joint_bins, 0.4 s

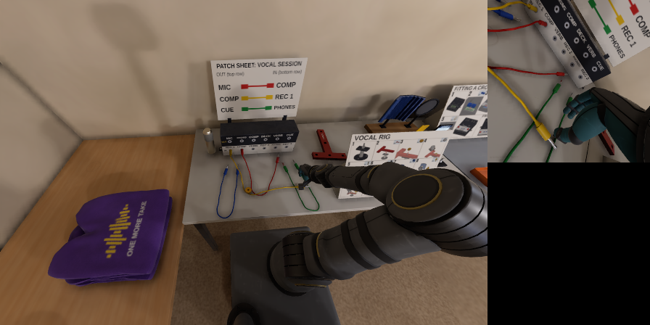R joints 98 22 66 140 17 -3 -62, 387 -151 71, 1 -12 -99, 100 5 1, 29, tips 13 19 105, 17 60 105, 3 60 106. Torso joints 575. Base. Head -5 52. Camera 14 152 700, 61 -5 -79, -9 -100 0

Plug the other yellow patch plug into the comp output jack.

105 139 104 130 130 109 127 89 128 128 128 128 128 128 128 128 128 128 128 128 128 128 128
